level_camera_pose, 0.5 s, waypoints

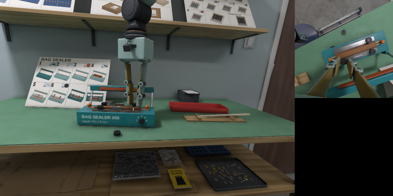R -48 143 570, 0 100 0, -89 0 45, 31. Base. Camera 237, 1 23 97, 100 -4 0
R488536392500600500411500545031 B500500500

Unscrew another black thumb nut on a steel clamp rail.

R488536392500600500469500595031
